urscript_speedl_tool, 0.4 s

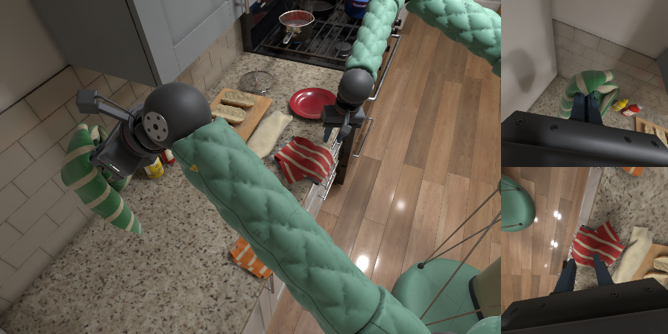R 195 731 712, -15 98 9, -99 -15 -4, 32. L -289 382 361, -83 53 20, 23 0 97, 4. Base. Camera 1366, -6 76 64, 100 8 0

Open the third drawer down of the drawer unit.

speedl(in_tool([-0.005, 0.010, 0.010, 0.01, 0.00, 0.00]), a=5) # right
rq_move(181) # right
speedl(in_tool([-0.001, 0.003, 0.020, 0.00, -0.01, 0.00]), a=5) # left
rq_move(253) # left
set_base([-0.004, 0.001, -0.001])
